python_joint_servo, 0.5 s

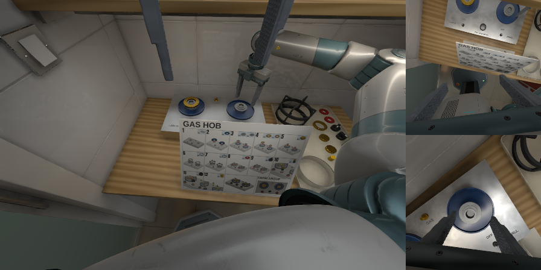R joints 92 58 -89 102 -89 92 -71, 597 -376 147, 1 0 -100, -91 -42 -1, 84. L joints 130 2 -69 99 -46 101 -71, 309 -95 495, -1 -1 -100, 0 -100 1, 128. Torso joints 668. Base. Camera 126 -23 584, 57 -16 -80, -27 -96 0
right.servo_j([1.605, 1.006, -1.551, 1.773, -1.551, 1.610, -1.235])
right.gripper.move(0.084)
left.servo_j([2.267, 0.036, -1.200, 1.731, -0.805, 1.757, -1.231])
left.gripper.move(0.128)
torso.move(0.668)
base.move(0.000, 0.000, 0.000)

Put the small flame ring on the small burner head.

right.servo_j([1.597, 1.275, -1.535, 1.777, -1.558, 1.628, -1.499])
left.servo_j([2.266, 0.037, -1.200, 1.733, -0.806, 1.757, -1.231])
